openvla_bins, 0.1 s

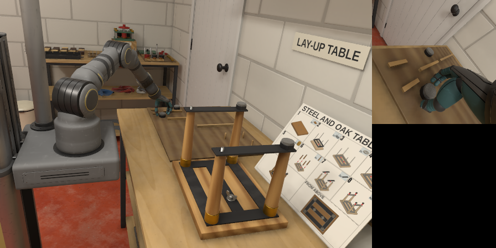R -120 -55 1453, -7 91 41, 85 -16 50, 46, tips 13 10 104, 20 69 105, 5 69 105. Base. Camera 571, 9 -91 -40

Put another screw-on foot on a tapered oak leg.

128 128 128 128 128 128 147 128 128 128 128 128 128 128 128 128 128 128 128
